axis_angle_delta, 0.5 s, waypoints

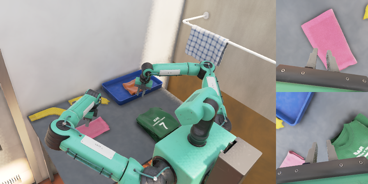R 616 -209 183, 13 4 -99, -74 -66 -12, 24. L 651 184 116, 10 15 -98, 73 -68 -3, 24. Base. Camera -193 639 1100, 56 -57 -61, -66 -75 9

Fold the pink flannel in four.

right position: -0.2 18.0 -4.3; rotation: 0.28 0.00 -0.96 32.2
left position: -2.3 8.6 -3.3; rotation: -0.49 -0.10 0.87 35.3
base: 0.0 0.0 0.0
